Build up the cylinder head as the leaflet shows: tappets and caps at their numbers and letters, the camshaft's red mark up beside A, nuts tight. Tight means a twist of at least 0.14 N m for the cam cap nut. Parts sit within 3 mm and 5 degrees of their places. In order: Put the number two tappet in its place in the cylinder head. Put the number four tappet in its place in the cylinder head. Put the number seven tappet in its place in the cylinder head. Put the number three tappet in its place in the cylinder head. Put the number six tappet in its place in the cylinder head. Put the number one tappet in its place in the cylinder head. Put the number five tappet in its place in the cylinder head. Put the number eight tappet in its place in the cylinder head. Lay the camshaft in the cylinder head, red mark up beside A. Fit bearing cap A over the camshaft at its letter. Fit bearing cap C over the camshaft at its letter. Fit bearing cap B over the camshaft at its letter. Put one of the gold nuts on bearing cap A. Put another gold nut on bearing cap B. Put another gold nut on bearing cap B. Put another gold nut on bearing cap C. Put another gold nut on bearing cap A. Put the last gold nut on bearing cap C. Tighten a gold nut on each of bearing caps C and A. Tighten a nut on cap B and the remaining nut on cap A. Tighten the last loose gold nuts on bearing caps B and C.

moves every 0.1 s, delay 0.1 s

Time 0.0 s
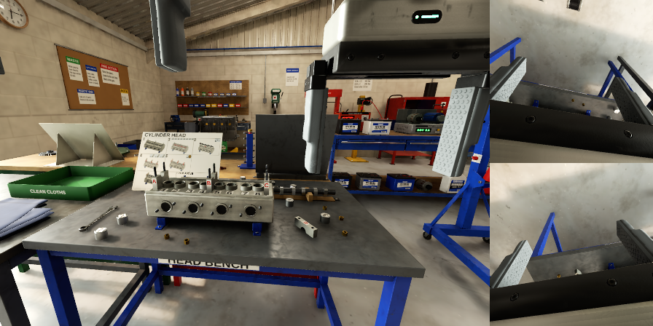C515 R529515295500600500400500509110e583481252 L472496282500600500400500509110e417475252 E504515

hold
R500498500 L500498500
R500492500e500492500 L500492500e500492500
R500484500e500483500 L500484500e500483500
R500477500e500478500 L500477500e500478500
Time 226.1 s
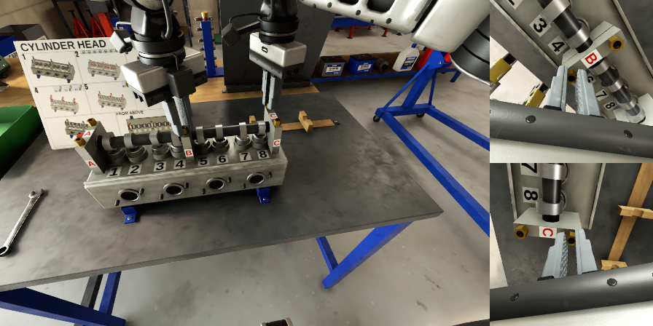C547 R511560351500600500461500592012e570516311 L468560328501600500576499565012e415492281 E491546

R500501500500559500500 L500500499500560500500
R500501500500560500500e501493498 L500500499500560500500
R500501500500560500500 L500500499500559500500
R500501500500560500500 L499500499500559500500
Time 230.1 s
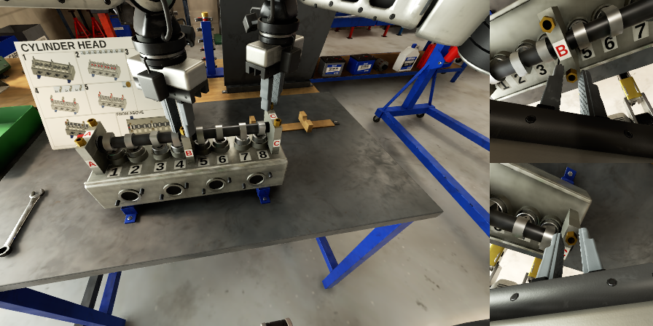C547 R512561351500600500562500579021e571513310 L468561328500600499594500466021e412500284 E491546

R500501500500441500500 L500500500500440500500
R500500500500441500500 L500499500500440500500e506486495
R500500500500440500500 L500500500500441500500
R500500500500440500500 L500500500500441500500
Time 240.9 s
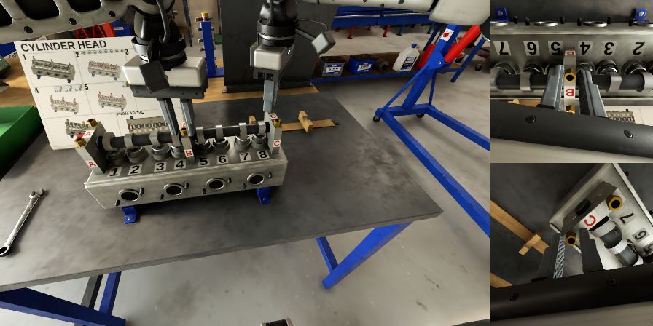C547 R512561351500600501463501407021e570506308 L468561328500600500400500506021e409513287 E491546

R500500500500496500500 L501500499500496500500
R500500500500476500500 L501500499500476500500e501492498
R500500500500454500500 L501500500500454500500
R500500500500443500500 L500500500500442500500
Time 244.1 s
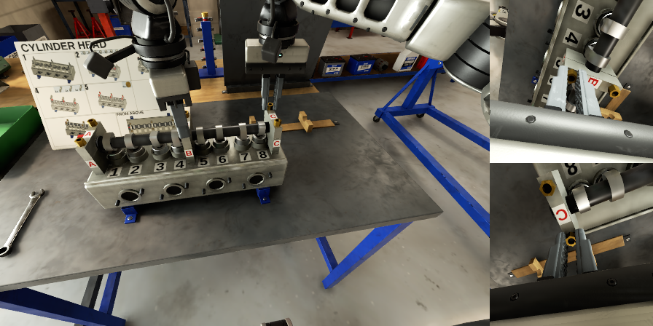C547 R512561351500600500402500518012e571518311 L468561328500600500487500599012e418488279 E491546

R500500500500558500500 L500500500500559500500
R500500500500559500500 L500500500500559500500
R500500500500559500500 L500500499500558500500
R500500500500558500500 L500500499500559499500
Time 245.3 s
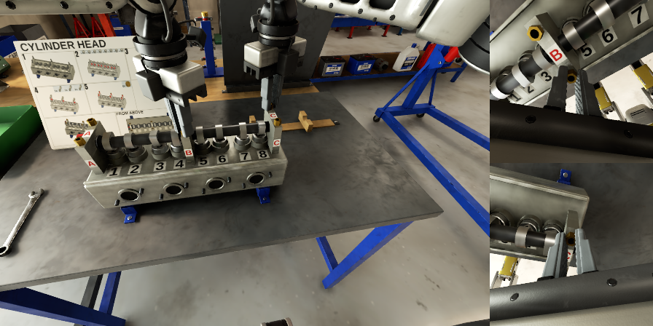C547 R511561351500600500588500548012e571513310 L468561328500600500571500429012e411503284 E491546

R500500500500558500500 L499500499500559500500
R500500500500558500500 L499500499499559500500
R500500500500559500500 L499500499500559500500
R500500500500559500500 L499500500500559500500e499505501
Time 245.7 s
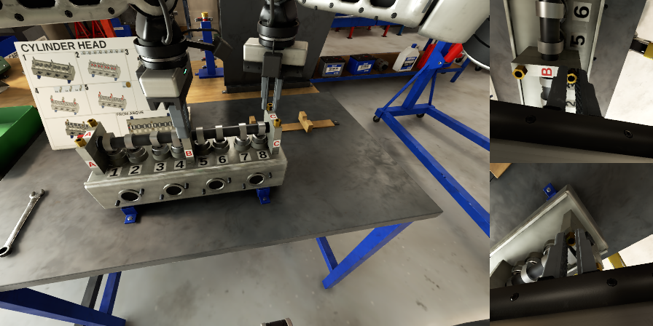C547 R511562351500600500590500456012e571512310 L468562328500600500482500402012e409508286 E491546

R500500500500559500500e499493498 L499500500500559501500
R500500500500559500500 L499500500500560501500
R500500500500556500500 L499500500500557501500
R500500500500537500500 L499500500499537500500
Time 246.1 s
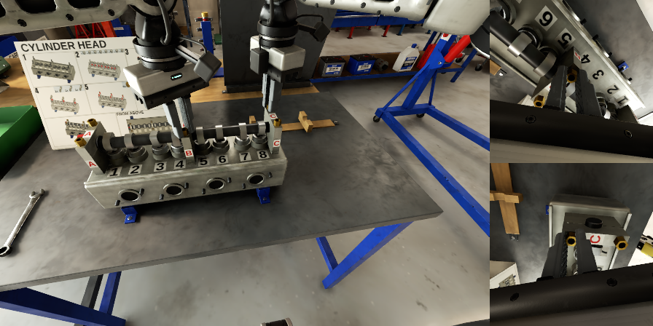C547 R512562351500600500538500407013e570509309 L468562328500600501420500440013e409509286 E491546

L500500499499515500500
hold
hold
R499500500500501500515 L500500499500501500515
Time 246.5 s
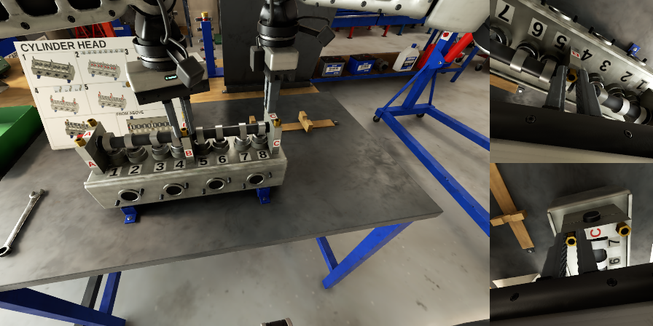C547 R512562351500600500517500401013e570509309 L468562328500600500409500458013e409511287 E491546

hold
hold
hold
R500499500 L500499500
R500492500 L500492500
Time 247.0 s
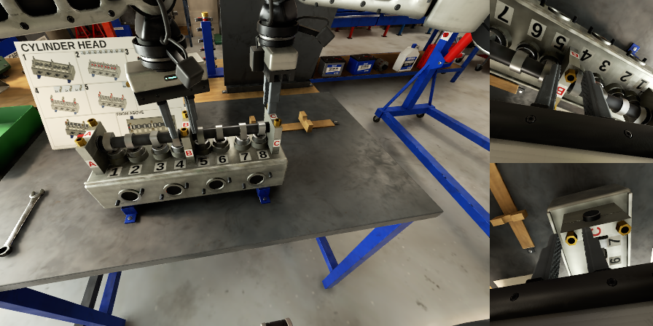C547 R511562351500600500516500401028e570509309 L468561328500600500409500459028e409511287 E491546

R500482500 L501482499
R500469499 L503469497
R500460500 L505460494
R500456500 L507456492
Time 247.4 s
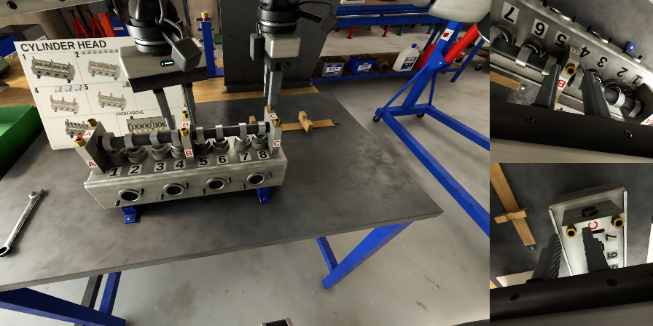C547 R511554351500600500516500401028e569506308 L468554327500600500409500459028e410507286 E491546

R500457500500500500522 L508458491500500500522
R500466500 L506466493
R500476500 L504477495
R500488500 L503488497
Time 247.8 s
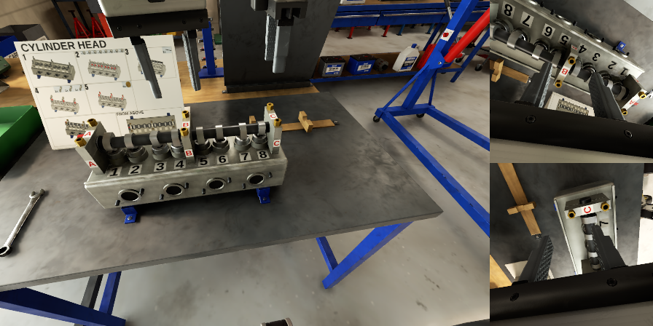C547 R511536351500600500516500401050e565498306 L471536324500600501409500459050e414499284 E491546

L501496499
hold
hold
hold
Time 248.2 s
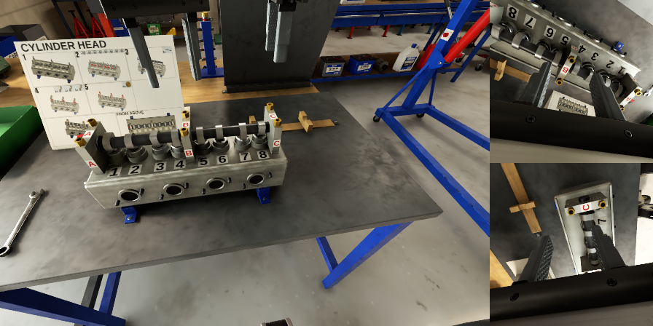C547 R512534351500600500516500401050e565498306 L472534323500600501409500459050e414498284 E491546

hold
hold
hold
hold
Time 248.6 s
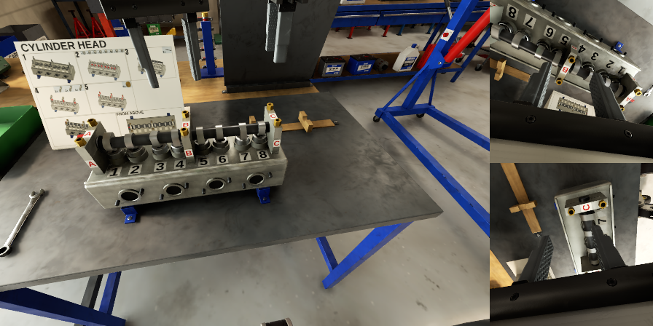C547 R512534351500600500516500401050e565498306 L472534323500600500409500459050e414498284 E491546

hold
hold
hold
hold
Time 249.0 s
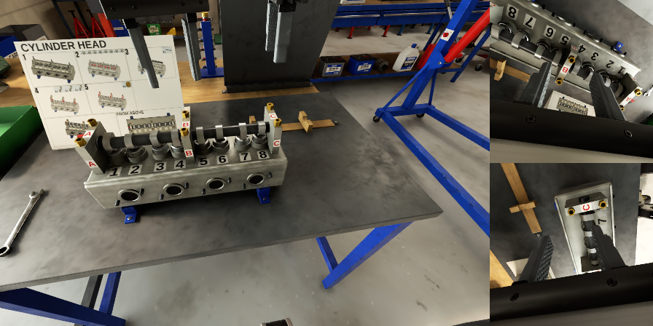C547 R512534351500600500516500401050e565498306 L472534323500600500409500459050e414498284 E491546

done
